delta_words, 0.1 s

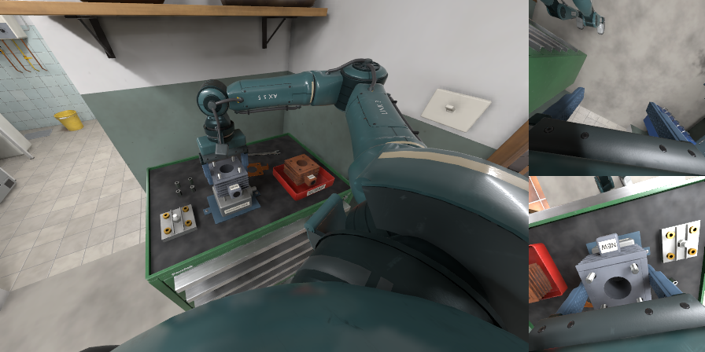R -104 333 379, 0 100 -1, -90 0 -44, 92. L -521 188 -158, 0 100 0, -70 0 -72, 110. Base. Head -46 42. Camera 463, 0 67 74, 100 0 0

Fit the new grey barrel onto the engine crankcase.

R down 13 near 1 tipaway 0 close 10 L near 1 tipaway 0 B500500500 E500500
